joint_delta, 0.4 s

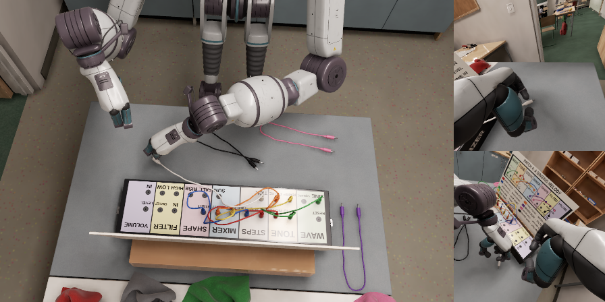R joints 26 23 10 130 -138 109 172, 535 -294 274, 0 0 -100, 90 43 -1, 12, tips 24 35 133, 26 81 135, 9 54 93. L joints 40 13 -53 101 43 -69 10, 522 -207 64, -22 -18 -96, -60 80 -1, 11, tips 24 -36 133, 26 -81 136, 8 -54 93. Torso joints 553. Base. Camera 1063 -10 1194, -43 0 -90, -5 100 3

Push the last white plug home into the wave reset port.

R500500499500499500500501t500500500m500500500 L471491541496430519602501t500500500i500500500m500500500 B500500500
